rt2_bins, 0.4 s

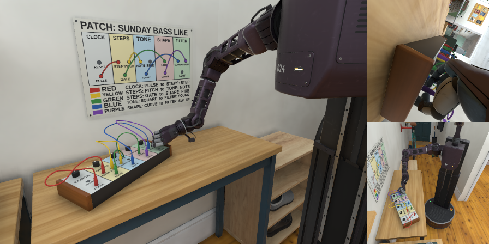R 438 -397 57, 87 -34 -37, 35 93 -4, 6, tips 14 26 91, 15 51 92, 5 37 53, -9 37 47, -18 35 43. Base. Camera 365 401 378, -7 -96 -28, -100 8 -2

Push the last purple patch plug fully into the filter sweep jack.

0 124 130 129 128 128 128 221 128 130 127 128 128 128 128 127 133 128 127 132 127 127 132 128 128 128
